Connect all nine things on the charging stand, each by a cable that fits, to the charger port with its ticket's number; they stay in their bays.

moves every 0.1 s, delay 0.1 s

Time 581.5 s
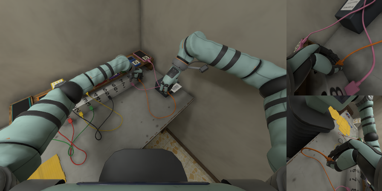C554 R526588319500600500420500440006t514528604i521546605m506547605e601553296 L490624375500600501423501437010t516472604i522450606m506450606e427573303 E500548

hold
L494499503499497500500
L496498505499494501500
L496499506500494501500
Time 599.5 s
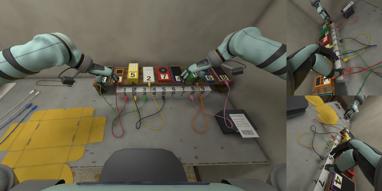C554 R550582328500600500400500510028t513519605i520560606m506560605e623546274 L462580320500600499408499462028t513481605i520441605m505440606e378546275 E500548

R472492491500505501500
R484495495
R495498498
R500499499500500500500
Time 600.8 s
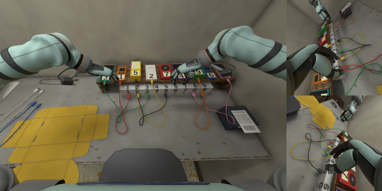C554 R540580324500600500401500515028t513519605i520560606m506560605e618544277 L461580319499600499408499462028t513481605i520441605m505440606e376545273 E500548

B462541496
B459545496
B457547496
B455548496
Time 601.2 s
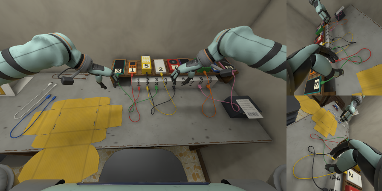C554 R540580325500600500401500515028t513519605i520560606m506560605e619544278 L462580319499600499408499462028t513481605i520441605m505440606e378546275 E500548

B455548496
B456548497
B458546497
B461542496
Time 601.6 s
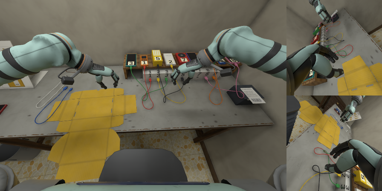C554 R540580325500600500401500516028t513519605i520560606m506560605e620545278 L462580320500600500408499462028t513481605i520441605m505440606e378546276 E500548

B465538497
B469533497
B475527498
B481520499
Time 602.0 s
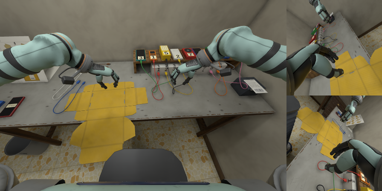C554 R541580325500600500401500515028t513519605i520560606m506560605e620545279 L462580320500600499408500462028t513481605i520441605m505440606e379546276 E500548

B487513499
B494506499
B499505499
B500512499
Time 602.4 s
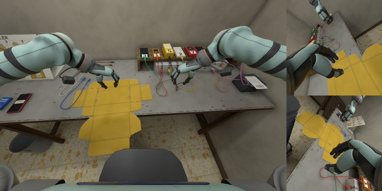C554 R541580326500600500401500516028t513519605i520560606m506560605e621545279 L462580321500600500408500462028t513481605i520441605m505440606e380546277 E500548

B499522499
B497532498
B496541497
B496549497
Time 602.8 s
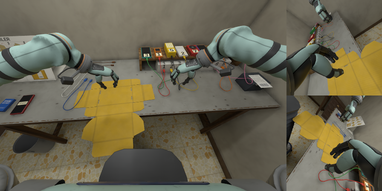C554 R539580325499600500401499516028t513519605i520560606m506560605e617544278 L461580319499600499408499462028t513481605i520441605m505440606e375546274 E500548

B495556497
B495561497
B495563496
B495565496
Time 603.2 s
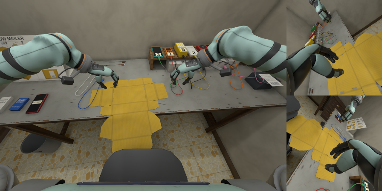C554 R540580325500600500401500516028t513519605i520560606m506560605e616545278 L462580320499600499408499462028t513481605i520441605m505440606e374546275 E500548

B494565496
B494563496
B495560496
B496555497
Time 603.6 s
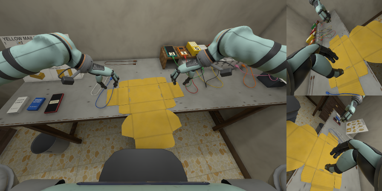C554 R541580325500600500401500516028t513519605i520560606m506560605e620545278 L462580320500600499408500462028t513481605i520441605m505440606e379546275 E500548

B496548497
B496540498
B497531498
B498522498
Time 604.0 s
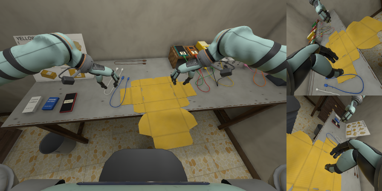C554 R541580325500600500401500516028t513519605i520560606m506560605e621545278 L462580320500600499408500462028t513481605i520441605m505440606e380546275 E500548

B499512499
B503505500
B512509500
B524518499
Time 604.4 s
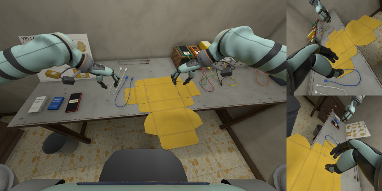C554 R541579325500600500401500516028t513519605i520560606m506560605e621545279 L462580320500600500407500462028t513481605i520441605m505440606e379546277 E500548

B534525498
B540530497
B542532497
B539529498
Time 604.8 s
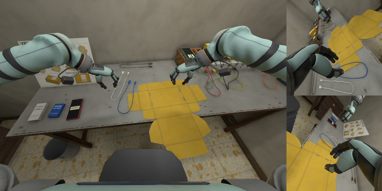C554 R540580325500600500401500515028t513519605i520560606m506560605e617545281 L461580320500600499408499462028t513481605i520441605m505440606e376546278 E500548

B532524498
B521516498
B509507499
hold
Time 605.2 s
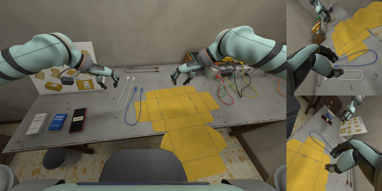C554 R541580324500600500401500516028t513519605i520560606m506560605e622544275 L462580319500600499408500462028t513481605i520441605m505440606e380545273 E500548

hold
hold
hold
hold
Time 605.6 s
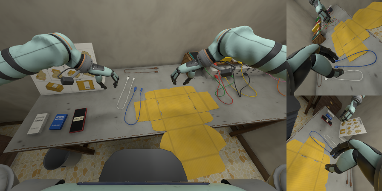C554 R540579325500600501401500516028t513519605i520560606m506560605e619545279 L462579320499600500408499462028t513481605i520441605m505440606e377546276 E500548

hold
hold
hold
hold
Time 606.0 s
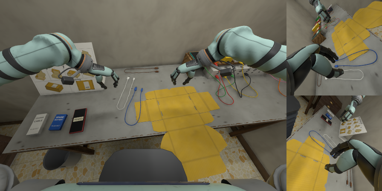C554 R540580325500600500401500516028t513519605i520560606m506560605e620544278 L462580320500600499408499462028t513481605i520441605m505440606e378546275 E500548

R491504507t500501500i500498500m500499500 L497500498500503500500t500501500i500499500m500499500
R480510516 L494502497501506500500
R472514522500501500500 L492503497501506499500i500499500
R467516525 L492503496500506499500
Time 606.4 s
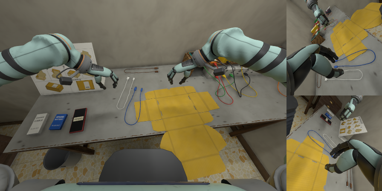C554 R536582329500600500401500515026t513520605i520559606m506559605e616547283 L460580319500600500406500466029t513482605i520440605m505440606e377546275 E500548

R465517526501501500500 L493502495500506500500
R465517526501502500500 L493502495500507501500
R465518527 L494502495500507500500
R465518527 L494502495500506500500
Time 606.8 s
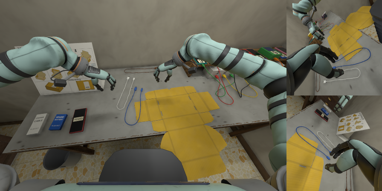C554 R521590340500600499401501517026t513520605i520558606m506559605e602553295 L457582318500600500403500476030t513482605i520440605m505439606e376547272 E500548

R466519526502502500500 L493502495500506500500
R467522526 L494501495500507500500
R470527523 L494502495500507500500
R474531520501501501500 L494502496500506500500
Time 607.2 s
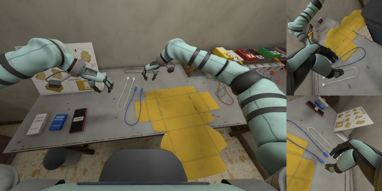C554 R506600353501600499402501519026t513520605i520558606m506559605e585559304 L455584316500600500401500486030t513482605i520440605m505439606e375548270 E500548

R481529515 L494502496500506501500
R488524510502501500500 L495502496500506501500
R494513504 L497500497
L500498497500501500500
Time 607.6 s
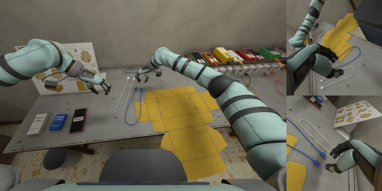C554 R497613360500600499402500519026t513520605i520558606m506559605e571567306 L452585314500600500400500495030t513482605i520440605m505439606e374549268 E500548

L502498498
hold
hold
hold
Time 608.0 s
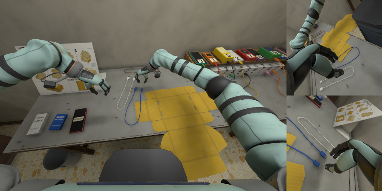C554 R496614360500600500402500520026t513520605i520558606m506559605e570567306 L451585314500600500400500496030t513482605i520440605m505439606e374549268 E500548

hold
R502498499 L501499499
hold
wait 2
R500505497 L501498499
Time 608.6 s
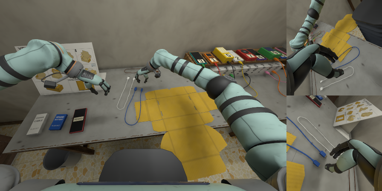C554 R497614360500600500402500520026t513520605i520558606m506559605e571567306 L451585314500600500400500496030t513482605i520440605m505439606e374549268 E500548

R499513495
R499519493
R499522493500499500500
R500520494
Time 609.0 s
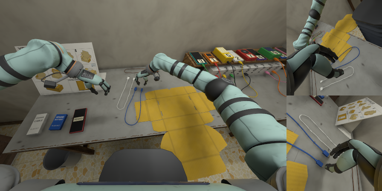C554 R496620359500600500402500520026t513520605i520558606m506559605e570570305 L451585314500600500400500496030t513482605i520440605m505439606e374549268 E500548

R500516495
R500513496
R501511497
R501508498
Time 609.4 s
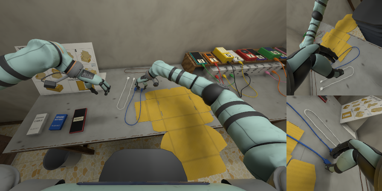C554 R496629357500600500402500519026t513520605i520558606m506559605e569576303 L451585314500600500400500496030t513482605i520440605m505439606e374549268 E500548

R501504499
R501501499
hold
hold
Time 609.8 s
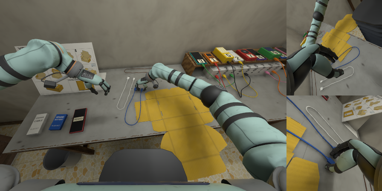C554 R496631357500600500402500519026t513520605i520558606m506559605e569577303 L451585314500600500400500496030t513482605i520440605m505439606e374549268 E500548

Rt499505500i500494500m500495500
hold
Rt500505500i500493500m500495500
Rt500505500i500493500m500495500
Rt500505500i500493500m500495500
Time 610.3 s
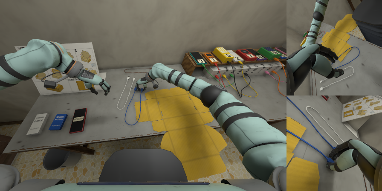C554 R496631357500600500402500519015t513525605i520552606m506554605e569577303 L451585314500600500400500496030t513482605i520440605m505439606e374549268 E500548

Rt500505500i499493499m500495500
Rt500500499i499497499m500495500
Rt501506498i499495498m500498499
Rt501513496i499493498m499497498
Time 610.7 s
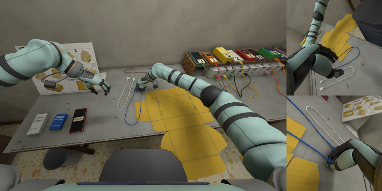C554 R496631357500600500402500519010t512526605i520548606m506549606e569577303 L451585314500600500400500496030t513482605i520440605m505439606e374549268 E500548

Rt502519494i498491497m499495497
Rm499494497
Rt503518494i498490497m500493497
Ri498490496
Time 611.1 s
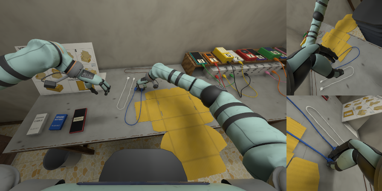C554 R496631357500600500402500519008t512528604i520547606m505549605e569577303 L451585314500600500400500496030t513482605i520440605m505439606e374549268 E500548

hold
hold
hold
R501492498 L509502509500501500500
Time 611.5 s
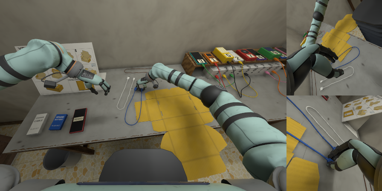C554 R496631357500600500402500519008t512528605i521547606m506549605e569577303 L451585314500600500400500496030t513482605i520440605m505439606e374549268 E500548

R502485498 L516506520500503500500
R504480498e508488503 L522510529500504500500
R508478496e512487503 L527512534500504500500
R514481492e518491499 L529513536501505500500
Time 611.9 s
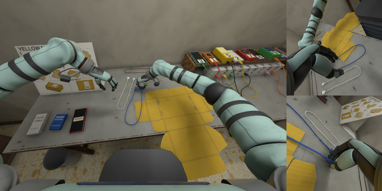C554 R497625356500600500402500519008t512528605i521547606m506549605e571574304 L459589325500600499400500501030t513482605i520440605m505439606e381554278 E500548

R519485489 L529512536501505500500
R522489488 L528512536501505501500
R523492488 L528513536502505501500
R523494488 L528515536502504500500
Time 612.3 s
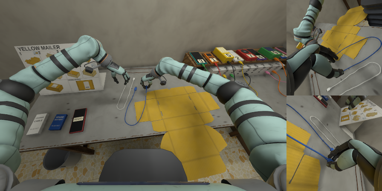C554 R505619352500600501402500519008t512528605i521547606m506549605e581570302 L471595342500600499400500509030t513482605i520440605m505439606e396560292 E500548

R523494488 L526518535501504500500
R523493488 L523524532501504500500
R522494488 L521529527502503500500
R518495489 L516529519502502500500
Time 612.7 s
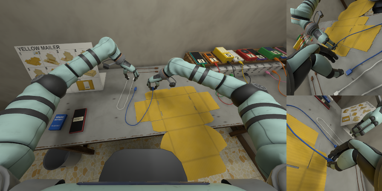C554 R515617347500600501402500519008t512528605i521547606m506549605e592569298 L481605357500600498401501516030t513482605i520440605m505439606e417564302 E500548

R513496491 L510524513502502500500
R507497495t504518493m499492496 L504513506
hold
hold
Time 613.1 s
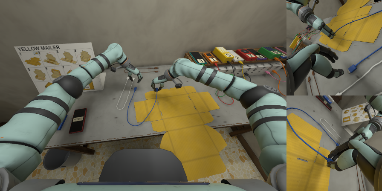C554 R520616345500600500402500519008t512528604i521547606m506549605e598568294 L485614362500600500402500518030t513482605i520440605m505439606e429567304 E500548

hold
R499498499
hold
R499498499
L499498499
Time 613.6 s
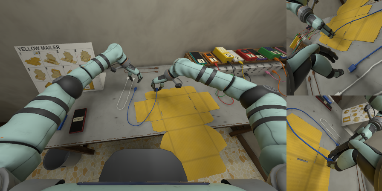C554 R520616345500600500402500519008t513528604i521547606m506549605e598568295 L485614362500600500402500518030t513482605i520440605m505439606e429567304 E500548

hold
R499498498 L499498498
hold
hold
L499505496
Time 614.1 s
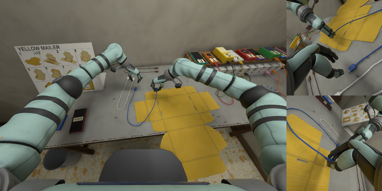C554 R520616344500600500402500519008t513528604i521547606m506549605e598568295 L485614362500600500402500518030t513482605i520440605m505439606e429567304 E500548

L498513494
L498518493500499500500
L498521492
L498520492
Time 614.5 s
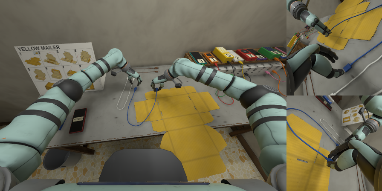C554 R520616345500600500402500519008t513528604i521547606m506549605e598568295 L484621360500600500401500517030t513482605i520440605m505439606e428571303 E500548

L499517494
L499514496
L499510497
L500507498
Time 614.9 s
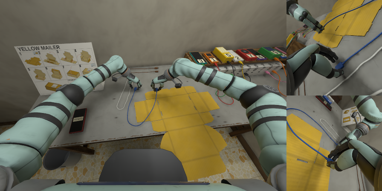C554 R520616345500600500402500519008t513528604i521547606m506549605e598568295 L484629359500600500401500517030t513482605i520440605m505439606e428576301 E500548

L500505498
hold
L499499499
L499499499
hold
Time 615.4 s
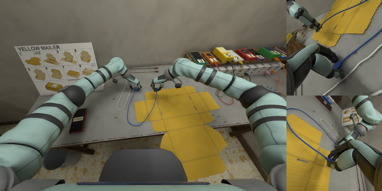C554 R520616345500600500402500519008t513528604i521547606m506549605e598568295 L484631359500600500401500517030t513482605i520440605m505439605e429577301 E500548

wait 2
Lt500494500i500505500m500505500
hold
Li500505500m500506500
Lt500495500i500505500m500506500
Lt500495500i500505500m500506500
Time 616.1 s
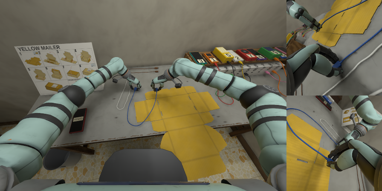C554 R520616345500600500402500519008t513528604i521547606m506549605e598568295 L484631359500600500401500517021t513478605i520445605m505445606e429577301 E500548

Lt500495500i500505500m500506500
Lt500494500i500505500m500506500
Lt500498499m500501499
Lt500489497i499503499m500504498
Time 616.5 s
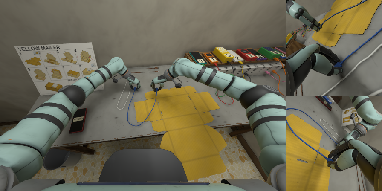C554 R520616345500600500402500519008t513528604i521547606m506549605e598568295 L484631359500600500401500517014t513476606i520450606m505450606e429577301 E500548

Lt501481493i498506497m499507496
Lt502475491i498509496m499511495
hold
Rt504517494 Li499511496
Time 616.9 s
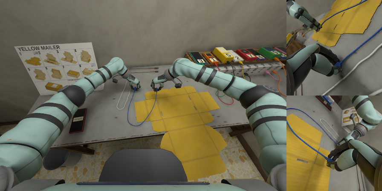C554 R520616345500600500402500519008t513528604i521547606m506549605e598568295 L484631359500600500401500517012t513474605i519450605m505450605e429577301 E500548

hold
hold
R501488498500498500500 L500486498
R503477495500496500500 L500472498500499500500e492486504
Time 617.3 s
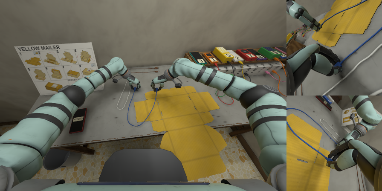C554 R520615344500600500402500519008t514528604i521548606m506549605e598568295 L484631358500600500401500517011t513474605i520450605m505450605e429577301 E500548

R506468491500493500500 L499461495500498500500
R508462488500491500500 L499453492500498500500
R508459487500491500500 L499451489500497500500
R508460487499491500500 L498451488499496499500
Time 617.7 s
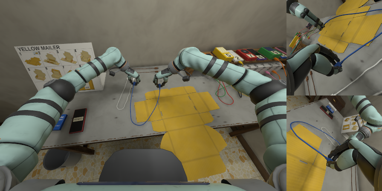C554 R523601341500600501400500508008t514528604i521548606m506549605e601561294 L484613357500600501401499514011t513474605i521450605m505450605e422570302 E500548

R509461485499490500500 L498451488499496499500
R511463482500490500500 L498452487500496500500
R516468478500490500500 L497454483500495500500
R519473474499489500500 L497456477499495500500
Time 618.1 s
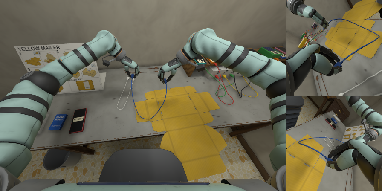C554 R527585334500600501400500493008t514528604i521548606m506549605e605552292 L483592351500600501400500507011t513474605i521450605m505450605e413560302 E500548

R520477470499489500500t502517494m499494497 L496461469499494500500e478477492
R521482469499489500500 L495469463499494499500e475480489
R518486473499491500500 L495477465499495499500
R514490479499493499500 L496484473499496500500
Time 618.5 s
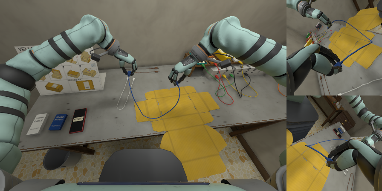C554 R536576322499600501403500477008t513528604i521548606m505549605e613546286 L481577338500600501400500498011t513474605i521450605m505450605e402550298 E500548

R508493489 L498491485499497500500
L499497495
R500499499499499500500
hold
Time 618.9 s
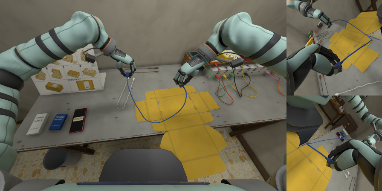C554 R539574318500600501404500472008t513528604i521548606m505549605e616544282 L481574332500600500400500494011t513474605i521450605m505450605e398547295 E500548

hold
hold
Rt501517494i497489496
hold
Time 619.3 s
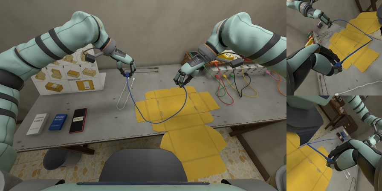C554 R539574318500600500404500472008t513528604i521548606m505549605e616544282 L481574332500600500400500494011t513474605i521450605m505450605e398547295 E500548

R500499499
hold
hold
hold
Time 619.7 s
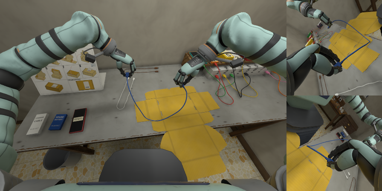C554 R540574318500600500404500472008t512528604i521547606m505549605e616544282 L481574332500600500400500495011t513474605i521450605m505450605e398547295 E500548

hold
hold
hold
hold
